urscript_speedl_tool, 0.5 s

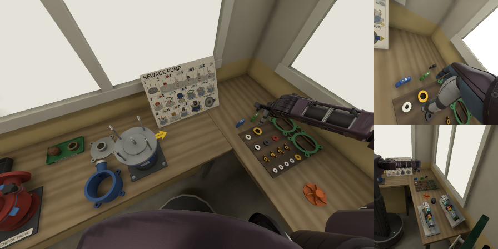R 352 496 378, -4 100 2, 51 0 86, 44, tips 13 0 105, 12 78 105, 6 36 62, -9 34 55, -18 32 50. Base. Camera 666, 0 83 56, 100 0 0

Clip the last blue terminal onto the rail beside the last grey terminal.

speedl(in_tool([0.055, 0.031, 0.086, -0.01, -0.04, 0.34]), a=5)
rq_move(115)
set_thumb([0.000, 0.000, 0.000])
set_index([0.000, 0.000, 0.000])
set_middle([0.000, 0.000, 0.000])
set_ring([0.000, 0.000, 0.000])
set_little([0.000, 0.000, 0.000])
set_base([0.001, 0.000, 0.001])
